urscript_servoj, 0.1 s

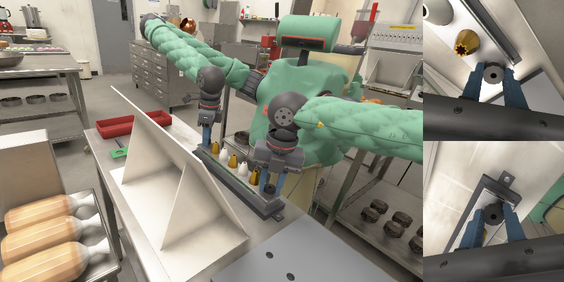R joints 119 28 -103 128 -70 76 -42, 517 29 909, 1 0 -100, -69 -72 0, 29. L joints 133 71 -120 138 106 -88 103, 501 319 909, 0 0 -100, -65 76 0, 28. Torso joints 452. Camera 888 602 1273, -50 -73 -47, -84 53 7
servoj([2.0734, 0.4813, -1.8043, 2.2280, -1.2214, 1.3199, -0.7301]) # right
rq_move(188) # right
servoj([2.3253, 1.2400, -2.1013, 2.4042, 1.8563, -1.5356, 1.8028]) # left
rq_move(189) # left
set_torso([0.452])

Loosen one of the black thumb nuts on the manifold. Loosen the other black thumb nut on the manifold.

servoj([2.0187, 0.4902, -1.7515, 2.2264, -1.2401, 1.3703, -1.1944]) # right
rq_move(202) # right
servoj([2.3458, 1.2424, -2.1207, 2.4042, 1.8602, -1.5255, 2.2765]) # left
rq_move(200) # left
